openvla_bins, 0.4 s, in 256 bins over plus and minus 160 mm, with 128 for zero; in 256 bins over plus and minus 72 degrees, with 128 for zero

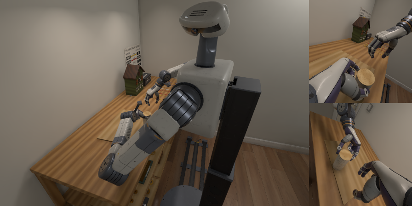R -14 -1 1132, 1 87 50, -94 19 -30, 46, tips 15 16 124, 24 78 125, 6 77 125, -10 40 66, -21 39 59. L -64 92 1051, 66 35 66, 51 43 -74, 34, tips 17 -12 125, 15 -76 125, 6 -45 62, -10 -43 56, -22 -42 51. Base. Camera 711, -1 -87 -50

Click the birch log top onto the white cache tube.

128 128 128 128 128 128 123 128 128 128 128 128 128 128 128 128 128 128 128 128 128 128 128 123 125 128 128 128 50 128 128 128 128 128 128 128 128 128 128 128 128 128 128 128 128 128 128
